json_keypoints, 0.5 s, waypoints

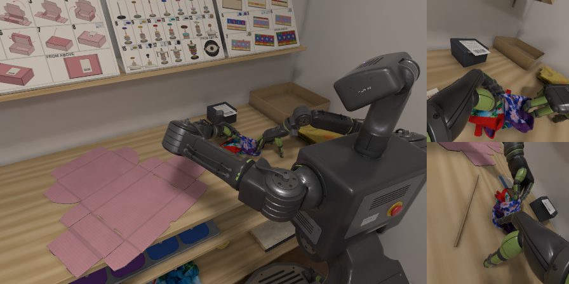R 462 -73 767, -1 -2 -100, 70 72 -2, 89, tips 15 -8 124, 23 99 126, 6 93 125, -10 40 66, -21 39 60. L 575 27 803, -31 -76 -57, -93 38 0, 0, tips 16 -41 123, 24 -52 126, 6 -49 123, -9 -37 59, -21 -38 54. Base. Camera -291 546 1466, 75 -34 -57, -40 -91 2
{"right": {"points": [464.2, -71.4, 886.5, 424.3, -112.4, 767.7, 500.6, -34.2, 765.3], "thumb": [14.8, -8.2, 124.2], "index": [23.4, 98.9, 126.4], "middle": [6.5, 93.4, 125.1], "ring": [-9.9, 39.9, 66.4], "little": [-21.2, 39.5, 59.9]}, "left": {"points": [612.2, 118.2, 871.9, 565.8, 30.8, 803.3, 584.3, 23.2, 803.4], "thumb": [15.6, -41.5, 123.4], "index": [24.2, -51.6, 125.5], "middle": [5.6, -48.6, 123.1], "ring": [-9.4, -37.5, 58.5], "little": [-20.5, -38.2, 54.4]}, "base": [0.0, 0.0, 0.000]}

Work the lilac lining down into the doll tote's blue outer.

{"right": {"points": [462.3, -74.6, 884.3, 423.1, -114.1, 765.5, 497.7, -38.9, 763.1], "thumb": [14.9, -8.5, 124.4], "index": [24.1, 103.4, 124.8], "middle": [6.6, 85.2, 125.0], "ring": [-9.9, 39.8, 66.3], "little": [-21.0, 39.5, 60.0]}, "left": {"points": [612.3, 118.1, 871.8, 565.7, 30.7, 803.3, 584.6, 23.0, 803.4], "thumb": [21.2, -80.8, 99.0], "index": [17.5, -29.5, 113.6], "middle": [4.4, -32.1, 112.5], "ring": [-9.8, -37.7, 58.4], "little": [-19.6, -38.2, 54.1]}}
